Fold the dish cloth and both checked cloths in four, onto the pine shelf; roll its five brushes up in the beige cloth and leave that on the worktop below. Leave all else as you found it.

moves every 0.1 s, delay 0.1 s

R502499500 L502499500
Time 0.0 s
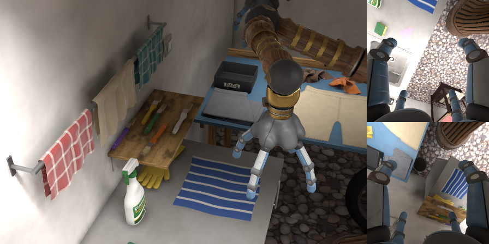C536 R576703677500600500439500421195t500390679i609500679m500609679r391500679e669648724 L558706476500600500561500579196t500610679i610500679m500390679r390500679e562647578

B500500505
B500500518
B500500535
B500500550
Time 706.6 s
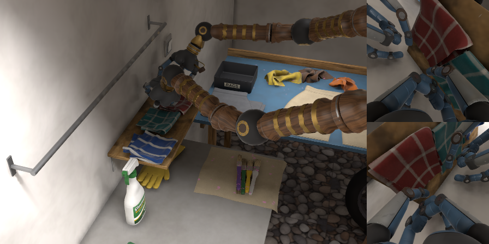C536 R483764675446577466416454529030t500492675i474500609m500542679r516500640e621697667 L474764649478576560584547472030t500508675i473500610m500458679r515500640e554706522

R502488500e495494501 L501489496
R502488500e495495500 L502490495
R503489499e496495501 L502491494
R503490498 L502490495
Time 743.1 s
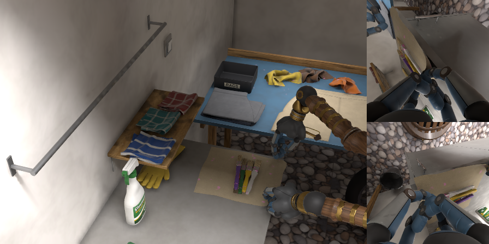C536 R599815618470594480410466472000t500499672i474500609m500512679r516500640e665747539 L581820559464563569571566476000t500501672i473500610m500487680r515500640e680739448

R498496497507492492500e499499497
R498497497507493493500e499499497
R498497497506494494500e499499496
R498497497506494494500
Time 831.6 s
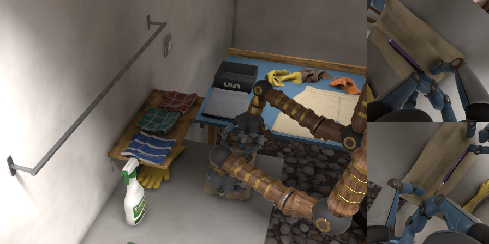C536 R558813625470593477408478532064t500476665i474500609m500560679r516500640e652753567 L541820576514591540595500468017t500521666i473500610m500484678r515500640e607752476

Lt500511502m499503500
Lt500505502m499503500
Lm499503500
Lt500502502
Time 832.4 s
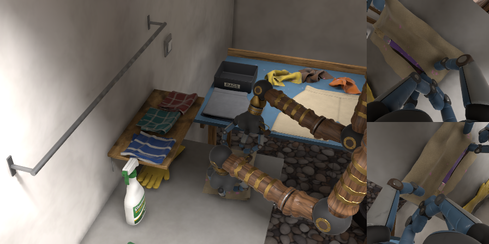C536 R558813625470593477408478532064t500476665i474500609m500560679r516500640e652753567 L541820576514591540595500468029t500535671i473500610m500487679r515500640e607752476

Lt500503503m500497500
Lt500503503m500501500
Lt500503503
hold
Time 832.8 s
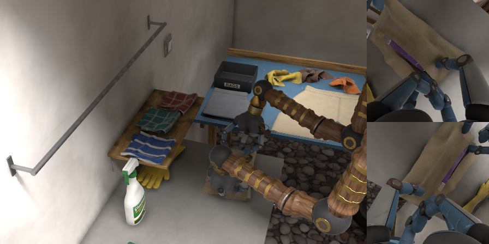C536 R558813625470593477408478532064t500476665i474500609m500560679r516500640e652753567 L541820576514591540595500468036t500538674i473500610m500483679r515500640e607752476

hold
L501501499501500503500m500501500
L502502498502500506500
L503502498503500508500
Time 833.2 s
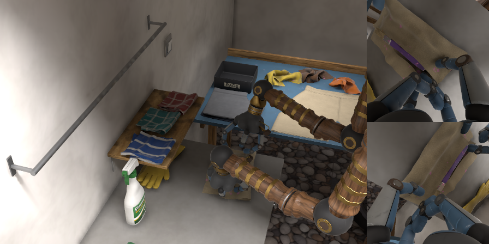C536 R558813625470593477408478532064t500476665i474500609m500560679r516500640e652753567 L540820576511591541595503468035t500539676i473500610m500485679r515500640e607752476

L502502498503499510500t500499499
L501502497503499511500t500500499
L502502497504500511500m501500500
L502503497504500510500
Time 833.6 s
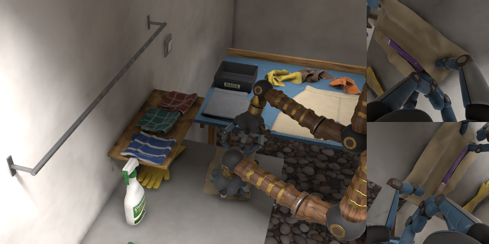C536 R558813625470593477408478532064t500476665i474500609m500560679r516500640e652753567 L540821576498589545593518468034t500538674i473500610m500485679r515500640e616754472

L501503497502500508500t500501500
L500503498t500501500
L500504499501500502500t500502501m499500500
Lt500503502
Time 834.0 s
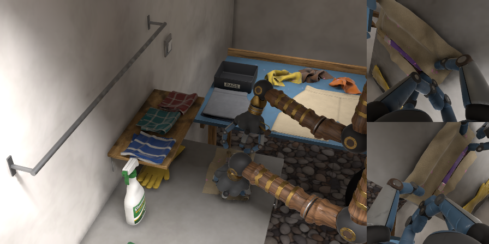C536 R558813625470593477408478532064t500476665i474500609m500560679r516500640e652753568 L541821575491587548591527469031t500535672i473500610m501485679r515500640e622754470

Lt500504503
L501499499500500500500
hold
Lt500504503
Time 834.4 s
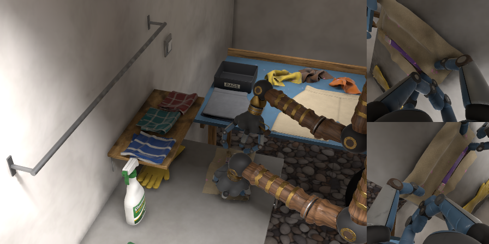C536 R558813625470593477408478532064t500476665i474500609m500560679r516500640e652753568 L540821575491587548591527469032t500536673i473500610m500485679r515500640e623754470

hold
hold
Lt500497502m500506499
Lt500495505m500508497
Lt500495505m500509497
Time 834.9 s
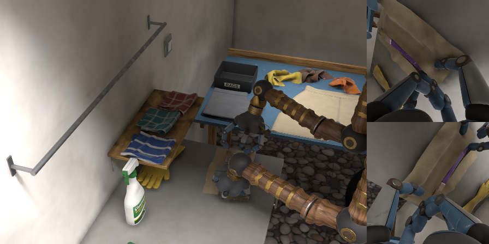C536 R558813625470593477408478532064t500476665i474500609m500560679r516500640e652753567 L540821575491587548591527469030t500535674i473500610m500486679r515500640e623754470

Lt500495504
Lt500495504m500506497
Lt500495504m500503499
Lt500495503m500501499
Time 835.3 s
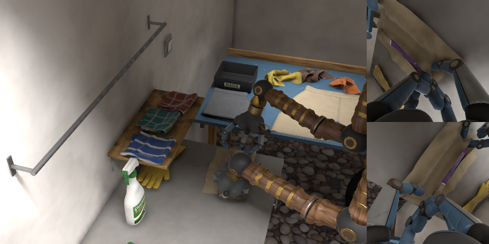C536 R558813625470593477408478532064t500476665i474500609m500560679r516500640e652753568 L541821575491587548591527469013t500526677i473500610m500494676r515500640e623754470

Lt500495503m500499500
Lt500495502
Lt500492500
Lt500485494
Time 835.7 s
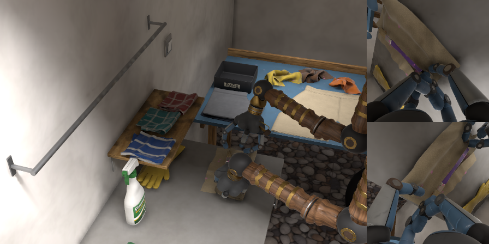C536 R558813625470593477408478532064t500476665i474500609m500560679r516500640e652753568 L541821575491587548591527469001t500515680i473500610m500495675r515500640e623754470

Lt500480489
Lt500489494
Lt500496497m501506498
Lt500499498
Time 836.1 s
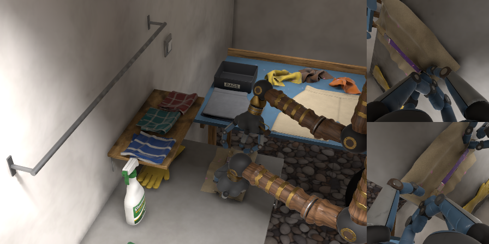C536 R558813625470593477408478532064t500476665i474500609m500560679r516500640e652753567 L540821575491587548591527469000t500508679i473500610m499490678r515500640e623754470

Lm502508497
Lm502510495
Lt500495497m503511494
Lt500494496m503512492
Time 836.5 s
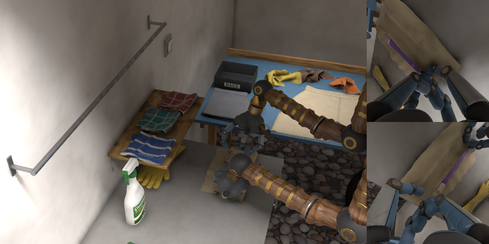C536 R558813625470593477408478532064t500476665i474500609m500560679r516500640e652753567 L541821575491587548591527469000t500511679i473500610m500493677r515500640e623754470

hold
Lm503511493
hold
Lm504512492
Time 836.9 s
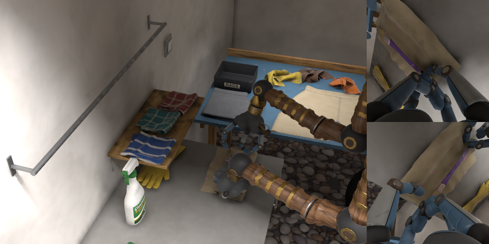C536 R558813625470593477408478532064t500476665i474500609m500560679r516500640e652753567 L541821575491587548591527469000t500511679i473500610m500493677r515500640e623754470

hold
hold
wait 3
L501497499m505512492
L501495499501500499500
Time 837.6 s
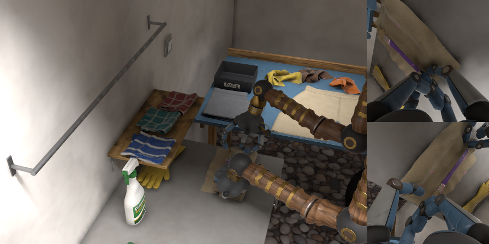C536 R558813625470593477408478532064t500476665i474500609m500560679r516500640e652753567 L541821575491587548591527469000t500511678i473500610m500493677r515500640e623754470

L500493499m503509494
L500491499501500499500m501504497
L500490499501500498500m500502498
L501489498m499502499
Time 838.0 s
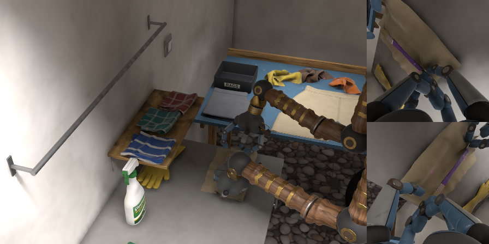C536 R558813625470593477408478532064t500476665i474500609m500560679r516500640e652753567 L541818575492587549592526469000t500511678i473500610m501493677r515500640e623754470

L501488498500501499500
L501488498
L501488498
L502488498
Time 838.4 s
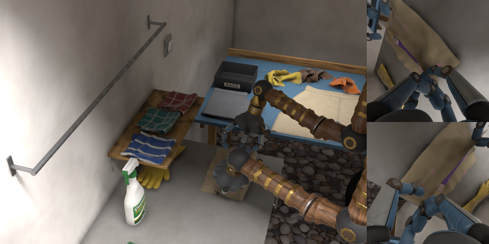C536 R558813625470593477408478532064t500476665i474500609m500560679r516500640e652753567 L541813575494587550592524469000t500509678i473500610m500491678r515500640e622754470

L502487498t500496498
L502488498
L503489498
L503490498
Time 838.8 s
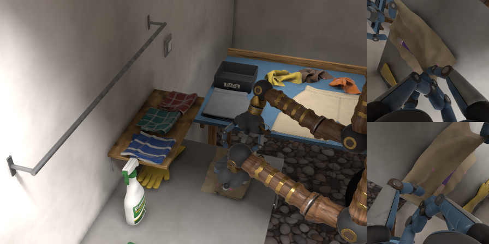C536 R558813625470593477408478532064t500476665i474500609m500560679r516500640e652753567 L541809574494587550592525469000t500509677i473500610m500490678r515500640e623754469

L502490499
L502491499
L503493498
L503494498
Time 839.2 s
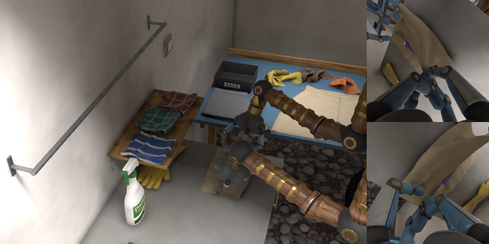C536 R558813625470593477408478532064t500476665i474500609m500560679r516500640e652753567 L542804574494587549592524469000t500509677i473500610m500490678r515500640e623754469

L501496499
hold
hold
hold
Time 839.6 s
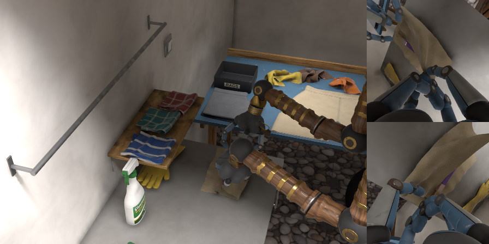C536 R558813625470593477408478532064t500476665i474500609m500560679r516500640e652753567 L542803573494587550592524469000t500509677i473500610m500490678r515500640e624754469

L501499499
hold
hold
hold
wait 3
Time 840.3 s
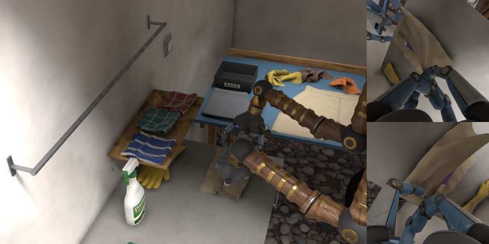C536 R558813625470593477408478532064t500476665i474500609m500560679r516500640e652753567 L542803573494587550592524469000t500509677i473500610m499490678r515500640e624754469

hold
hold
hold
hold
hold
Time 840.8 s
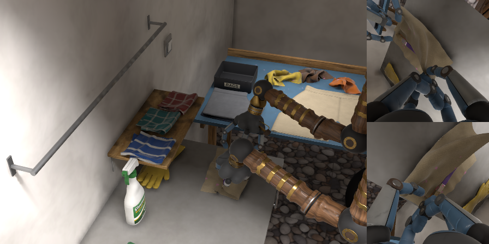C536 R558813625470593477408478532064t500476665i474500609m500560679r516500640e652753567 L542803573494587550592524469000t500508677i473500610m499490678r515500640e624754469

hold
hold
hold
hold
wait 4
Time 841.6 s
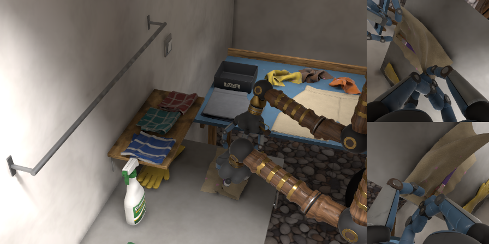C536 R558813625470593477408478532064t500476665i474500609m500560679r516500640e652753567 L542803573494587550592524469000t500508677i473500610m499490678r515500640e624754469

L502497498501500500500
L504495497
L505494496
L506493496501500499500
L507492495
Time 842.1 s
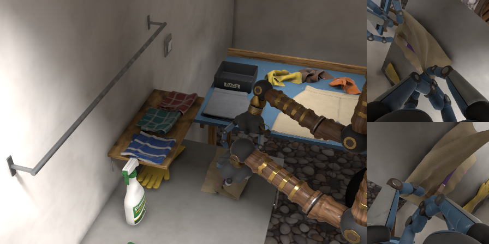C536 R558813625470593477408478532064t500476665i474500609m500560679r516500640e652753567 L544801573494586550592525469000t500508677i473500610m499490678r515500640e625754469

L507492495
L508492495501500500500
L509493495
L510494494501500499500
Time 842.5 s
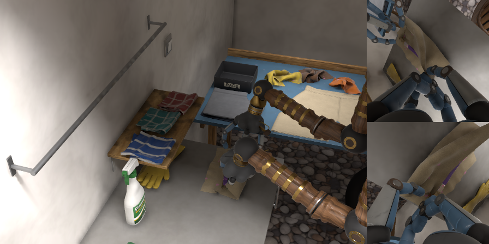C536 R558813625470593477408478532064t500476665i474500609m500560679r516500640e652753567 L547798571495586551592524469000t500508677i473500610m499490678r515500640e628754467

L510494494502501499500
L509495495
L509496496
L508497497501500500500
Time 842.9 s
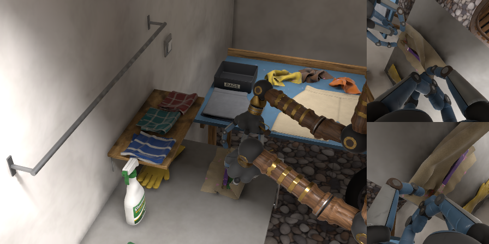C536 R558813625470593477408478532064t500476665i474500609m500560679r516500640e652753567 L550795569496585553592524469000t500508677i473500610m499490678r515500640e632754466

L506498497502500499500
hold
hold
L501499499
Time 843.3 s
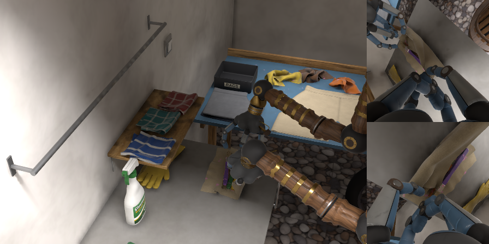C536 R558813625470593477408478532064t500476665i474500609m500560679r516500640e652753568 L553795568497584555592524469000t500508677i473500610m499490678r515500640e635754465

hold
hold
hold
hold
L501500498
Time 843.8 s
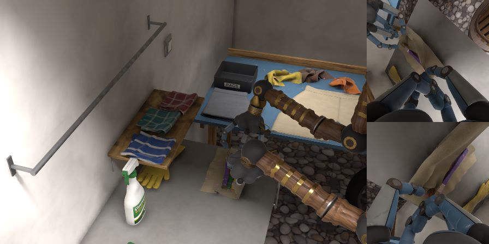C536 R558813625470593477408478532064t500476665i474500609m500560679r516500640e652753567 L553795568497584555592524469000t500508677i473500610m499490678r515500640e635754465

hold
hold
hold
hold
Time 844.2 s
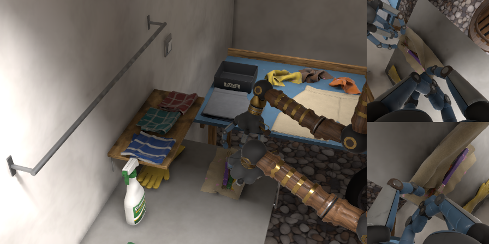C536 R558813625470593477408478532064t500476665i474500609m500560679r516500640e652753567 L553795567497584555592524469000t500508677i473500610m499490678r515500640e635754465

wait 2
R500498497
R499496494499500500500
R499495493498500499500
R499495493498500499500
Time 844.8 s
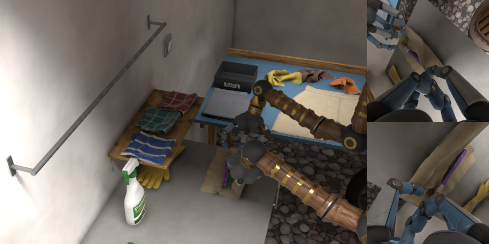C536 R558813624470593476408478532064t500476665i474500609m500560679r516500640e652753567 L553795567497584555592524469000t500508677i473500610m499490678r515500640e635754465

R499495492498499500500
R498495490497499500500
R498494490497500499500
R499495490497500499500
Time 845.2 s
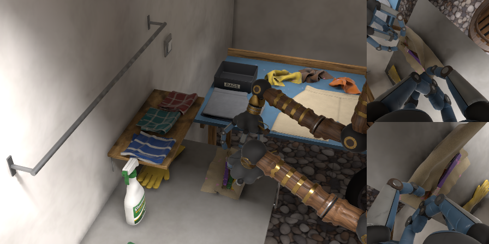C536 R557811621471592473407481532064t500476665i474500609m500560679r516500640e653753569 L553795567497584555592524469000t500508677i473500610m499490678r515500640e635754465

R499495489497499500500
R498496488497499500500
R498497488497499499500
R498498488497500499500
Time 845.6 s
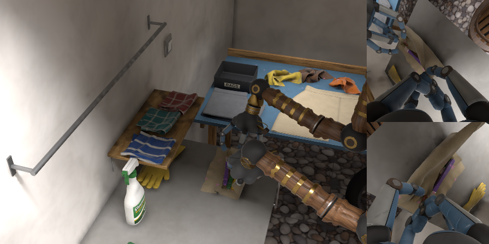C536 R556809617472591469407483532064t500476665i474500609m500560679r516500640e653753569 L553795567497584555592524469000t500508677i473500610m499490678r515500640e635754465

R498499486497500499500
R499500485
R499501485498500500500e496499490
R499502483498500500500 L501499499
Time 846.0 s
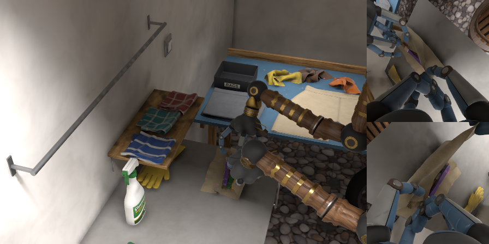C536 R554809610474590465406486532064t500476665i474500609m500560679r516500640e653753568 L553795568497584554592523469000t500508677i473500610m499490678r515500640e635754465

R499504482498499500500
R500504483
R501505483499500499500
R502505484498500499500
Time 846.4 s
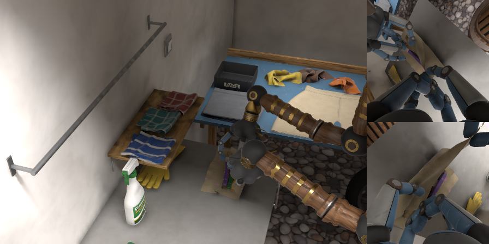C536 R553810603474589463406486532064t500476665i474500609m500560679r516500640e651753562 L553795567497584555592524469000t500508677i473500610m499490678r515500640e635754465

R503505484
R503505486498500500500
R504505488498500499500
R506505490
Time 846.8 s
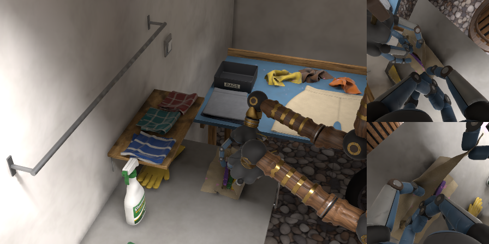C536 R554813596475588460406488532064t500476665i474500609m500560679r516500640e651752557 L553795567497584555592524469000t500508677i473500610m499490678r515500640e635754465

R507504491
R508504492499499500500e499497488
R510504493
R512503493
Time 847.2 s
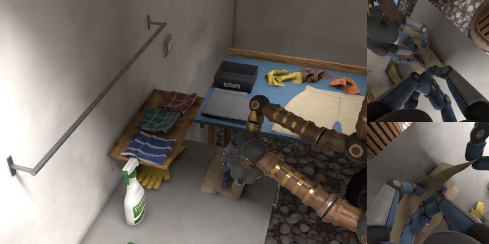C536 R557815592476588458406489532064t500476665i474500609m500560679r516500640e651750552 L553795567497584555592524469000t500508677i473500610m499490678r515500640e635754465

R512502494
R511501496
R511500497
R511500498
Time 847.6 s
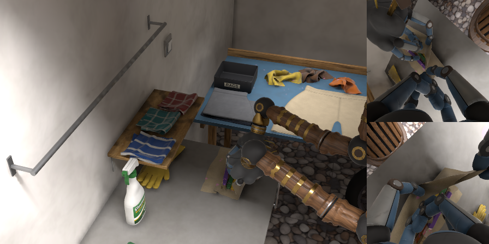C536 R561817590476587458406489532064t500476665i474500609m500560679r516500640e652749546 L553795567497584555592523469000t500508677i473500610m499490678r515500640e635754465

R510500498
R509500499
R508500500
R507500500
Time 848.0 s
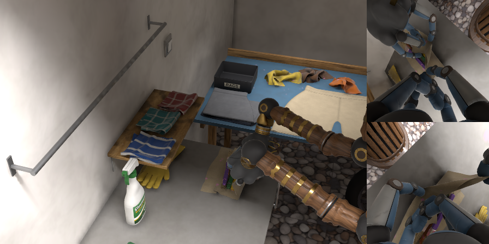C536 R566817589476588458406489532064t500476665i474500609m500560679r516500640e653748543 L553795567497584555592524469000t500508677i473500610m499490678r515500640e635754465

hold
R502499500
hold
hold
